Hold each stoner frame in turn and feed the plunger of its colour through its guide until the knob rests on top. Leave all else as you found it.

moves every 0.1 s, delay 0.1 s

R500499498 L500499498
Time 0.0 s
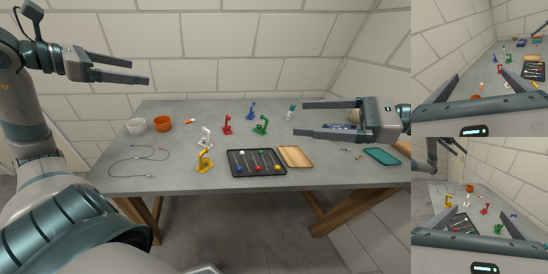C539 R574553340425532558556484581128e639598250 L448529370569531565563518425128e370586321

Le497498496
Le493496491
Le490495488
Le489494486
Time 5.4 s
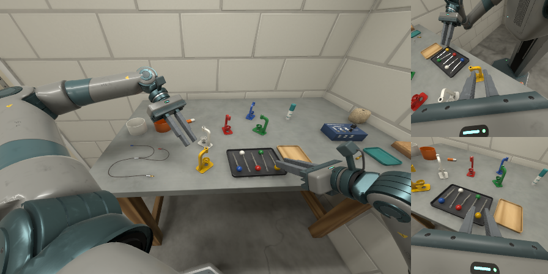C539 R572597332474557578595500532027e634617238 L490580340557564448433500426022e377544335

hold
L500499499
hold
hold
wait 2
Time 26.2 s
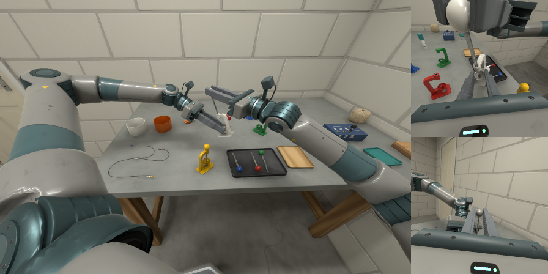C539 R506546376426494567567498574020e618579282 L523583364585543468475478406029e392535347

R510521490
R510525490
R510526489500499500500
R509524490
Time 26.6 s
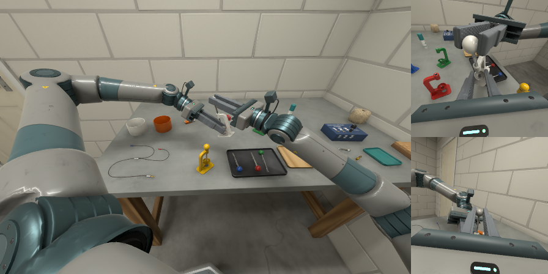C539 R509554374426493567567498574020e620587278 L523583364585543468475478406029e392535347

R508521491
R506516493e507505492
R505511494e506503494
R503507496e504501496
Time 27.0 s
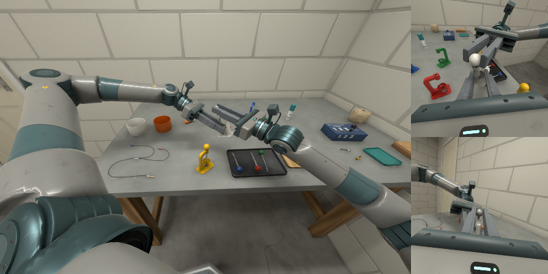C539 R512561371425493566566498575020e623591273 L523583364585543468475478406029e392535347

R502504497e502500498
Re501499499
hold
hold
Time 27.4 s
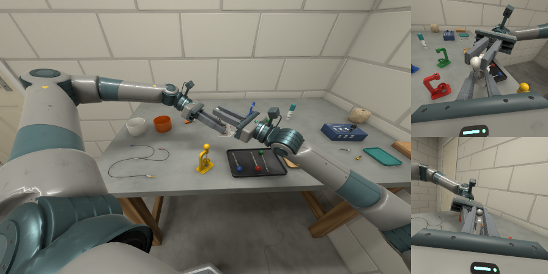C539 R513563371425493566566498575020e624592272 L523583364585543468475478406029e392536347

R500499498
hold
R500499498500500500514
hold
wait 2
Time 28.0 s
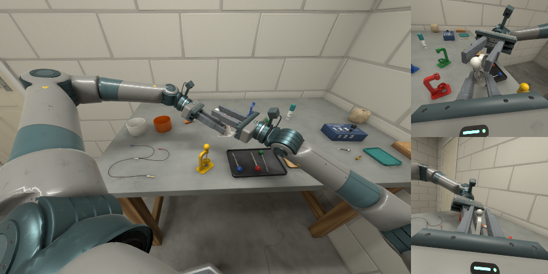C539 R513563371425493566566498575034e624592272 L523583364585543468475478406029e392535347

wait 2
R507493492 L495502500503500503500e502491499
R515488485499501500500e514494490 L489506502506500506500e501484496
R523491477495505498500e515504483 L483509505508500510500
R526500472491509496500e511513481 L478512507509500511500
R527510471487513494500e508517482 L474515509510500512500
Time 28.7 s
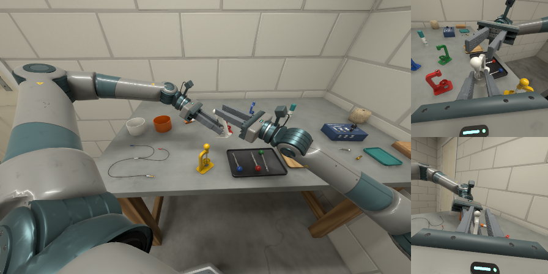C539 R517561367426495568568499574034e627592269 L519585365582549471476482404029e391531345

R528516471486515494494e508513484 L471518510510500512500
R529519472485515494500 L471519510510499512500
R529521472485515494500 L473521509510500512500
R528522472485515493500 L478521507511500512500
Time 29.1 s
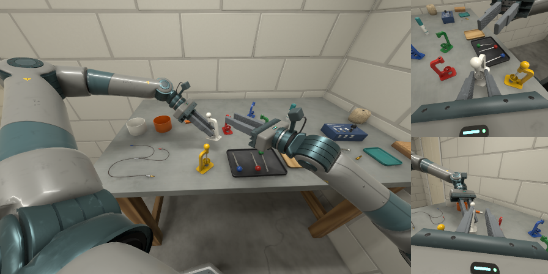C539 R526565358437510577578505563034e631597263 L511590368575562476478489403029e388528342

R527523472485515493500 L484522505510500512500
R527523472484515493500 L490520503507500509500
R527524472484515493500e507482502 L495518501504500506500
R527524473484515493500e505479505 L498514500
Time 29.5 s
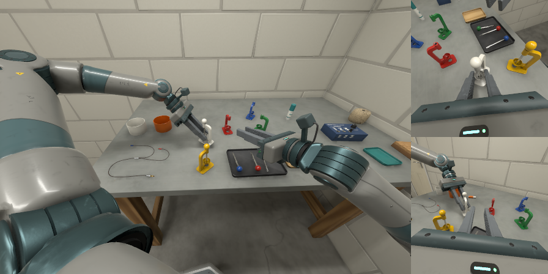C539 R537574348455531584589508544028e633595261 L503599371565575486480499402029e389523341

R526525475484515493500e503480507 L499510499
R525526476484515493500e499481510
R524527476484515493500
R520528477484515493500
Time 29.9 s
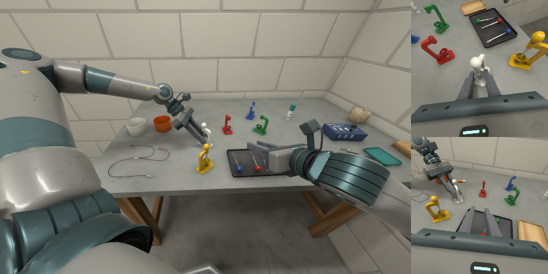C539 R546583339474550583596508525028e635589262 L503603371563576486479500402029e390523342

R516528480484515493500
R510526486486513493500e489481521
R505523491488511494500e490477520
R502514496492507496500e494480514
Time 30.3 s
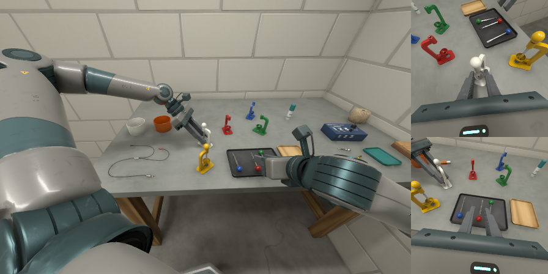C539 R552593332493565575600503507028e632585268 L503603372563576486480500402029e390523342

Re497490507
R501501498
hold
hold
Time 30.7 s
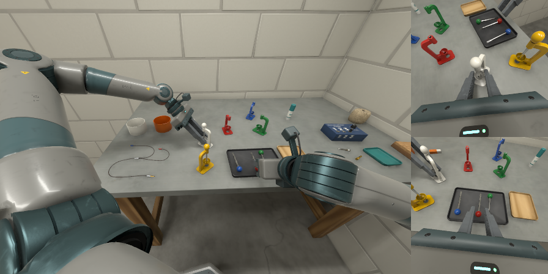C539 R553597331500571571600500501028e631580271 L503604371563576486479500402029e390523342

R500499499 L500500498501500500513
hold
hold
hold
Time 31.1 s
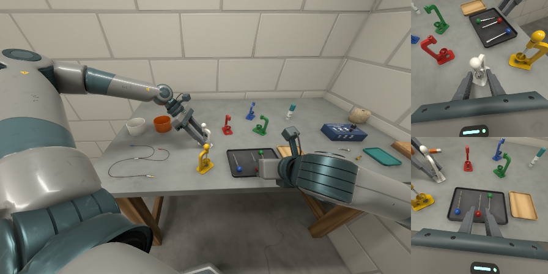C539 R553597331500571571600500501028e631580271 L503604371563576487479500402042e390524341

hold
hold
L494490500
L488481502
L481468505500502501500
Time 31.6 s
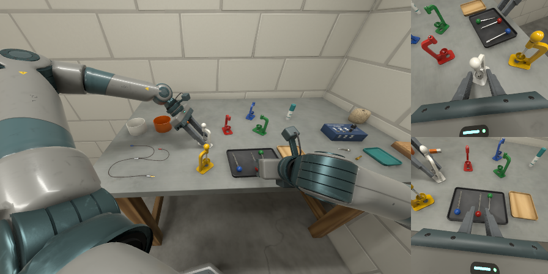C539 R553597331500571571600500501028e631580271 L501602371563576487479500402042e389523341

L479461508501504503500
L482457517501505504500
L489460527501506505483
L502467536501506505500
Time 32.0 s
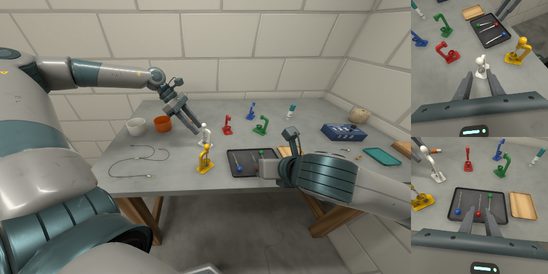C539 R553597331500571571600500501028e631580271 L495589376560578485475501403042e385522337

L516476541501507505500
L529483540502507504500
L538487536502507504500
L543490532502506504500
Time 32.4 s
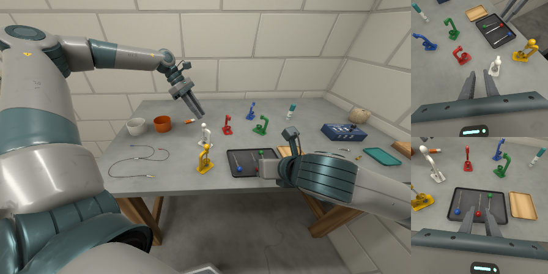C539 R553597331500571571600500501028e631580271 L500581390554582481467500406025e400513344

L545491529502506504500
L544494527502506503500
L541496523503506503500
L534503516502505503500
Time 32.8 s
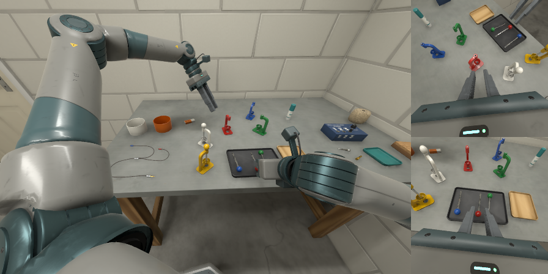C539 R553597331500571571600500501028e630580271 L515579401548585478459499409025e422508353

L525507508502504503500
L514508503
L506503500
hold
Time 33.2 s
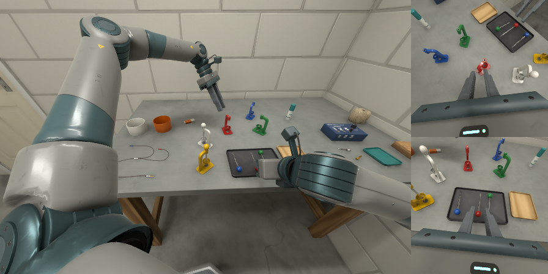C539 R553597331500571571600500501028e630580271 L524581405544587477455499411025e436509358

hold
hold
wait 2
R500504500e504500497 L503508497
R500510502e504499496 L506519496
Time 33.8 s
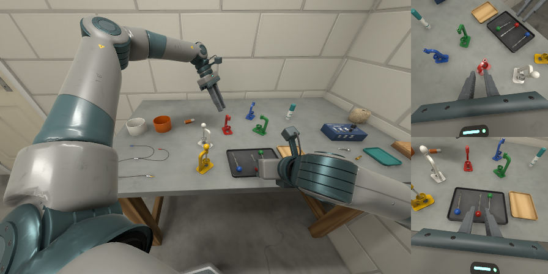C539 R553597331500571571600500501028e630580271 L524581405545587477455500411025e437509358

R500514503e506496495 L510530494
R501515504e506499494 L512534494
R501514503e504504494 L513532493
R500512502e503508495 L512527493
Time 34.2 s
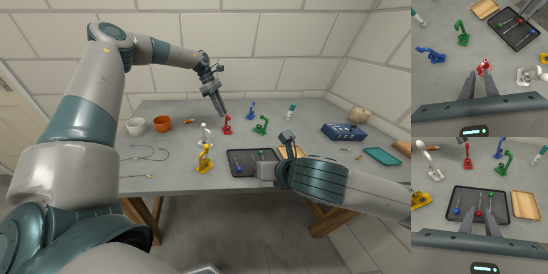C539 R553601333500571571600499501028e632579270 L527590404545587477455500411025e438512359

R500509501 L510519494
R500505500 L507513495
hold
L502502497
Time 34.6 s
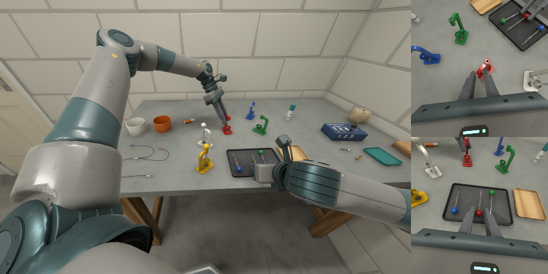C539 R553605334500571571600500501028e632581269 L530598402545587477455500411025e440515361

hold
R500499499500500500472 L500499499500500500475
hold
hold
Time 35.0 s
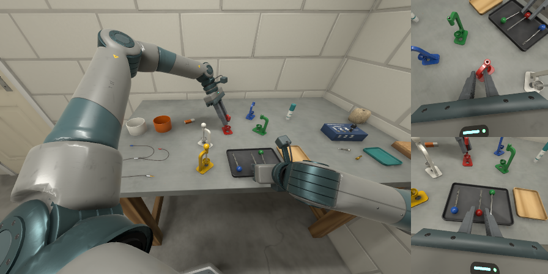C539 R553605334500571571600500501021e632581269 L531599402545587477455500411014e441515361

hold
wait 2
R500490499499501502500 L500493498
R500481499498503503500 L501487497501500500500
R499472500495507507500 L502481495503497498500
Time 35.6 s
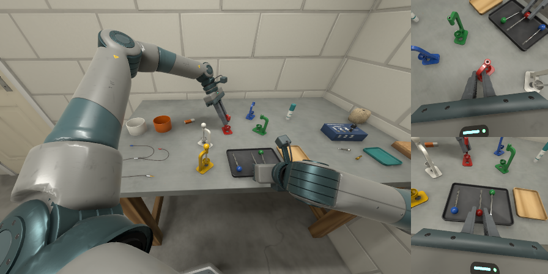C539 R553605334499571570600500501020e632580269 L531599402545587477455500411014e441515361

R498469501491510510500e496469513 L503480492506495496500
R495467505489512512500e495459515 L504482487508492494500
R493466508488512512500e495450514 L506484483509492493500
R491467511488512513500e492455513 L508485480509491493500
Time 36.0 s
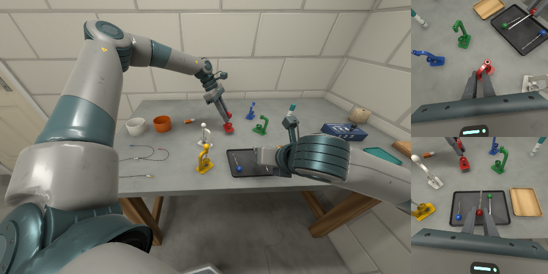C539 R552595335499577564599510490020e630571273 L532593400549586485460507408014e435510358

R491467513488513513500e490464513 L508486480510491493500e490485490
R490468515488513514500e486474514 L508487481510491493500e487479484
R489469515489513513500e486472512 L507488482510492493500e493475483
R489470516489513513500e487469510 L506489484509492493500
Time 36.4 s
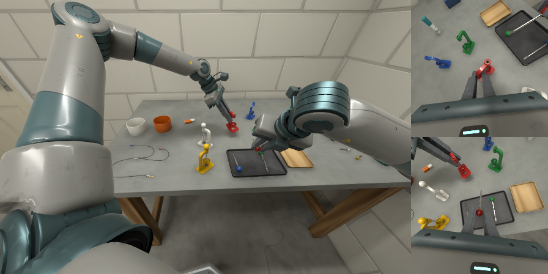C539 R549583340495586551593523472020e626556279 L535589394557582501472521406014e428502352

R489469516489513513500e487471509 L506491485509492493500
R489469516489513513500 L505492487508492494500
R489470516489513513500 L504493489507493495500
R488470516489512513500 L502494493505495497500
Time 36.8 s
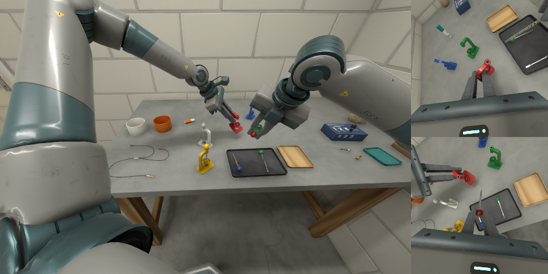C539 R545573346488591540583531454020e621546283 L537586389563576516484534407014e429490344

R488470517489513513500
R488470518489513513500 L500498498
R488471518489513513500
R488472518489513513500
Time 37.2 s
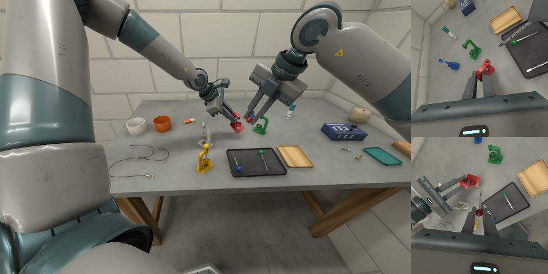C539 R540562352478593529569535436020e613540287 L537585387564573523489538408014e433484340

R488471518489513513500
R489473518489513513500
R490476518489513513500
R492483518489513513500
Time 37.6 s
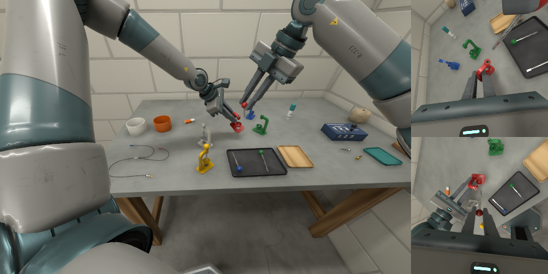C539 R536552359467593519552534422020e605535291 L537585387564573522489538408014e433484340

R494492517490512512500
R498502514492509510500
R501509510495506507500
R502509505
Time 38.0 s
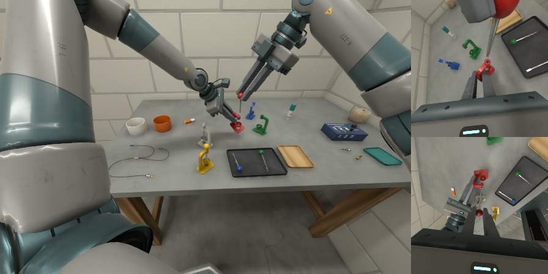C539 R534549366456589512535529411020e598533294 L537585387564573522489538408014e433484340

R501505501500502501500
hold
hold
R500499498500500500500
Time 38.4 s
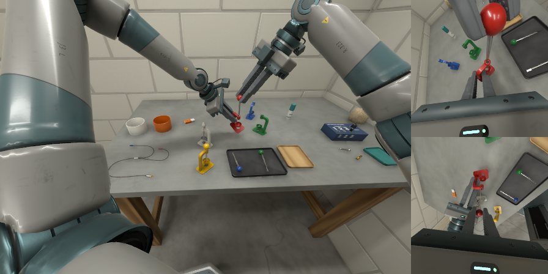C539 R534551367454588512531529409020e599536294 L537585387564573522489538408014e433484340

hold
hold
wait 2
R500500498
R500501498
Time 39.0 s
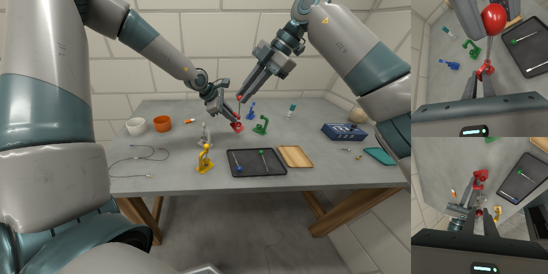C539 R534552367454588512531529409020e599536294 L537585387564573522489538408014e433484340

R500502499
R501503500
R501504500
R501505500
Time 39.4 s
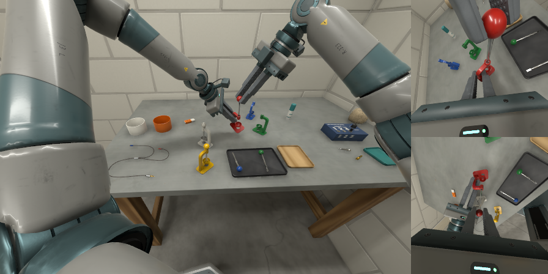C539 R534552367454588512531529409020e599536294 L537585387564573522489538408014e433484340

R501504500
hold
hold
hold
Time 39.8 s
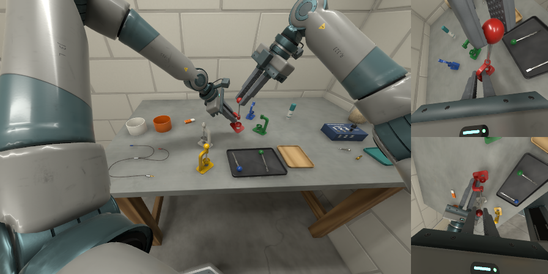C539 R534554368454588512531529409020e599537294 L537585387564573522489538408014e433484340

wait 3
R501504500499500500500
R503510503
R504517506
R505522507
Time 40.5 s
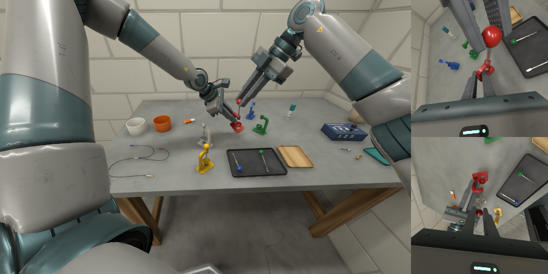C539 R535557369454588511531528409020e599538295 L537585387564573522489538408014e433484340

R505525508
R505527509
R505525508 L500498498500500499500
R505521507
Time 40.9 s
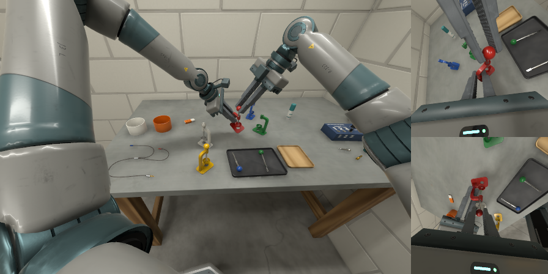C539 R536566373454588511531528409020e599543295 L537585387564574522489538408014e433484340

R504516505
R503511503 L500499499
R502507501
R501504500
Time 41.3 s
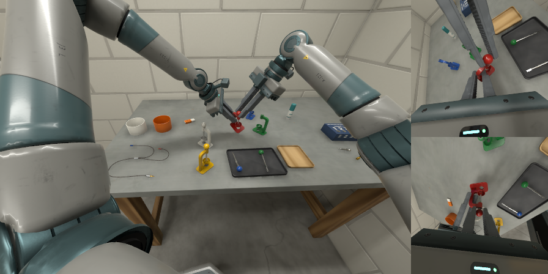C539 R537572375453588511531528409020e599547296 L537585387565573522489538408014e433484340

hold
hold
hold
R501499498500500500514
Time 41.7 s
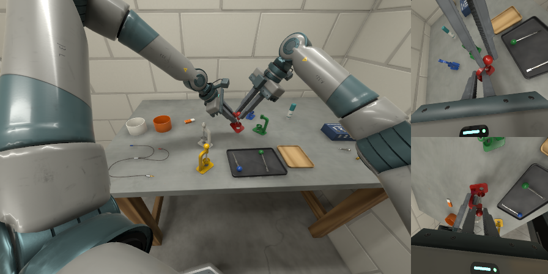C539 R537573375454588511531528409020e599547296 L537585387565573522489538408014e433484340

hold
hold
hold
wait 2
R504488496 L499501502497503502500
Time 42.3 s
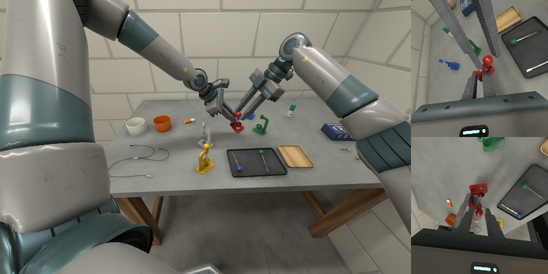C539 R538573375454588511531528409034e599547296 L537585387565573522489538408014e432484340

R508479494501498499500 L498503506494506505500
R514479495505494497500 L495506511491508506500
R517487498509488495500 L494507514490509507500
R521495500512484494500 L492508517490509507500
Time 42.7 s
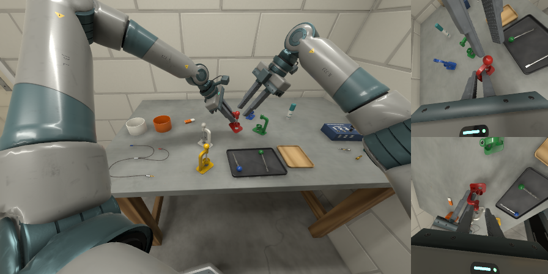C539 R541567374455589512536530411034e600544295 L536587390561578512480530407014e428492345

R522499501513482493488 L493509518490510507500
R522501501513482493500e508504497 L492510518490510507500
R522503502513482493500 L492511517490510507500
R521504502513482493500 L493512515490509507500
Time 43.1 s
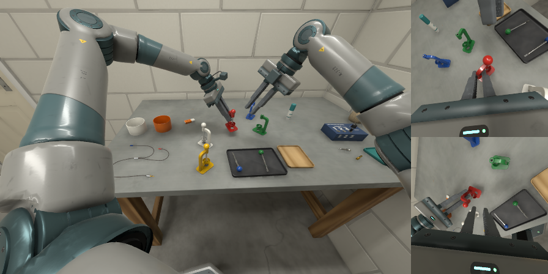C539 R548567375459590517556539427022e604543293 L533590397554584494467515407014e428506354

R521504502513482492500 L495513511490509507500
R521503502513482492500 L497514507493507505500
R521503502513482492500 L498514504495505503500
R521504502513482493500 L499512501
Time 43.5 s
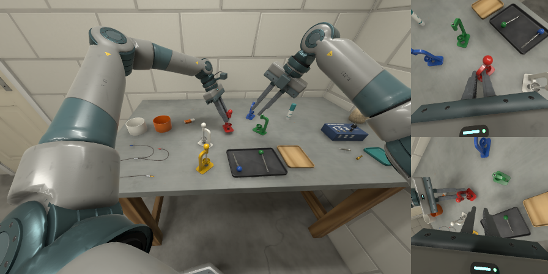C539 R555569376463590522572543445022e608545290 L531595401547586480457503410014e437514360

R521504502513482493500 L499509499499501501500
R520504502513482493500 L500505499
R521504503514482493500
R521505503514482492500 L500499499
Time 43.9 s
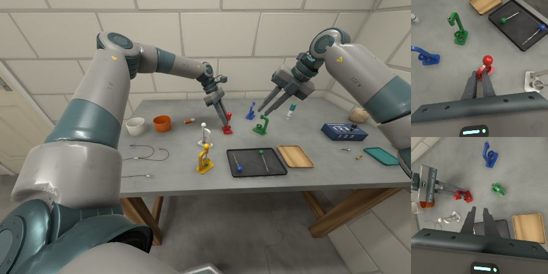C539 R562570378465589528585543470022e614547287 L531599401545586477455500411014e439516361

R521505503514482493500
R520505503513482493500
R521505503513482493500
R520505503513482492500
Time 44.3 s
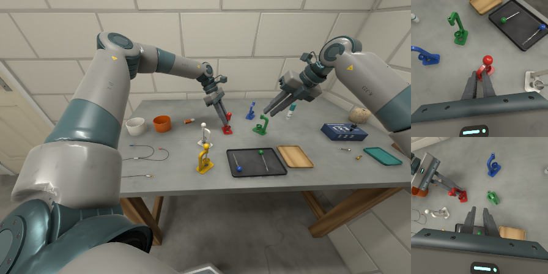C539 R570573380466587536593536501022e619551284 L531599402545586477455500411014e439516361

R520505502513482492500
R518505502513482493500
R518505503513482493500
R516505503513482493500
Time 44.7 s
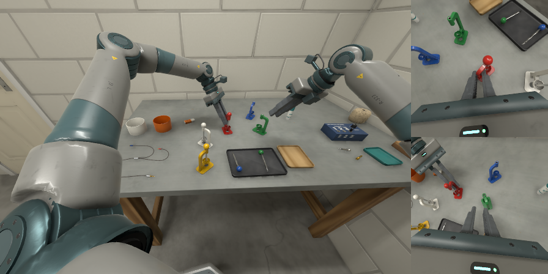C539 R577575381465584542593525527022e624554280 L531599402545586477455500411014e439516361

R515505503514482493500
R512506502514482493500
R510507502513483493500
R506507502511485494500
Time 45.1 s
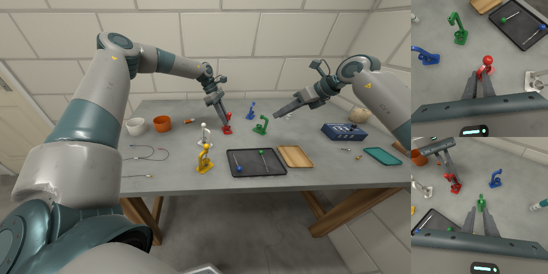C539 R582578383462579548586511550022e628559277 L531599402545586477455500411014e439517361

R503508502509488495500
R500506502506492497500
R500503500
R500500499
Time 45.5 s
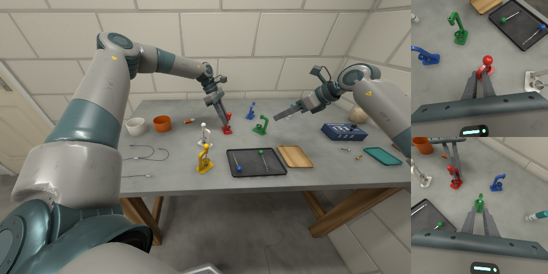C539 R583580384460577550578500562022e630563275 L531599402545586477455500411014e439516361

hold
hold
L500499498500500500510
L500499498500500500508
hold
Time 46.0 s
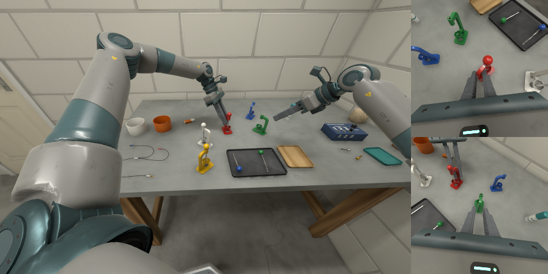C539 R583580384460577550578500562022e630563275 L531599402545586477455500411025e439517361

hold
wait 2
R498511502
R495523505
R492538509
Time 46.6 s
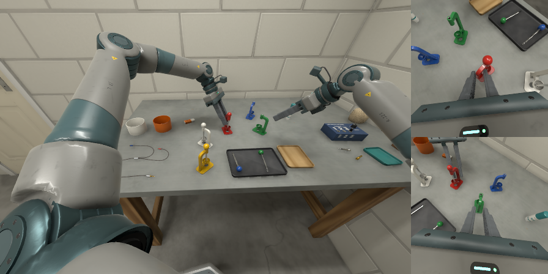C539 R583581384460577550578500562022e630564275 L531599402545586477455500411022e439517361

R490544512
R489543513
R489536513
R491525510
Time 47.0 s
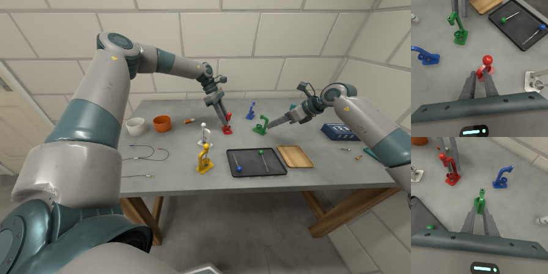C539 R580596389460577550578500562022e627571276 L531599402545586477455500411022e439517361

R492516508
hold
R498503501
hold
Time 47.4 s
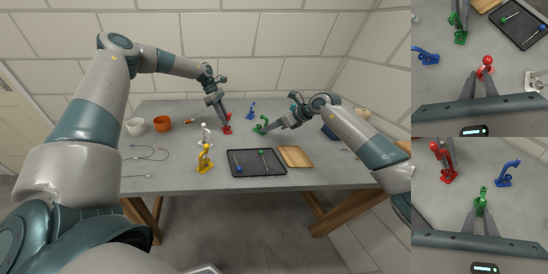C539 R577603392460577550578500562022e623575278 L531599402545586477455500411022e439517361

R500499498500499500478
hold
hold
R500498499
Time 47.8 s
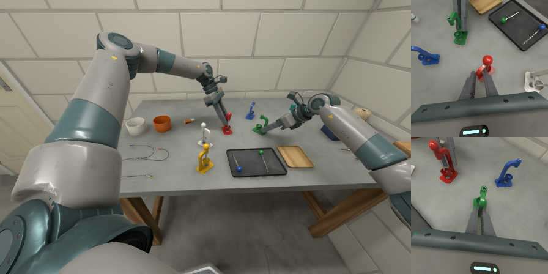C539 R577604392459577550578500563010e623575279 L531599402545586477455500411022e439517361

hold
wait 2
R500488498500500501500
R498477496499498503500
R493464491498494508500
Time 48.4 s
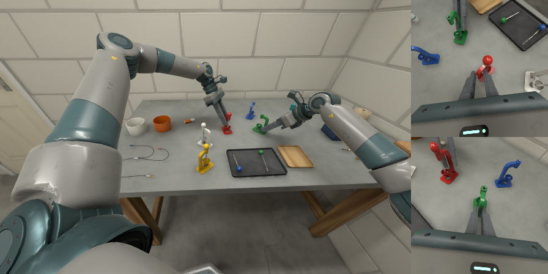C539 R577602392459577549578501563010e623575279 L531599402545586477455500411022e439517361

R487458484496491512500
R484454481495489516500
R484457480495488516500
R486464482495488516500
